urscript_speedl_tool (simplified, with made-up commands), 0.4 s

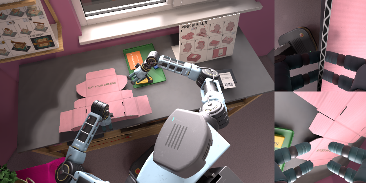R -37 1036 543, -53 82 -22, -61 -55 -58, 25, tips 19 -21 108, 19 20 108, -19 20 108, -19 -20 108. L -185 1065 284, 1 100 -8, -28 8 96, 0, tips 19 11 106, 19 -3 105, -19 -5 107, -19 8 107. Base. Camera 1956, -1 91 42, 100 1 0

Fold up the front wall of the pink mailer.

right: speedl(in_tool([-0.043, -0.079, 0.115, -0.24, -0.14, 1.27]), a=5)
right: rq_move(181)
right: set_thumb([0.000, 0.000, 0.000])
right: set_index([0.000, 0.003, 0.000])
right: set_middle([0.000, 0.003, 0.000])
right: set_ring([0.000, -0.003, 0.000])
left: speedl(in_tool([-0.001, -0.038, -0.076, 0.19, 0.00, -0.02]), a=5)
left: rq_move(255)
left: set_thumb([0.000, 0.002, 0.003])
left: set_index([0.000, -0.001, 0.003])
left: set_middle([0.000, 0.000, 0.000])
left: set_ring([0.000, 0.000, 0.000])
set_base([0.000, 0.000, 0.000])
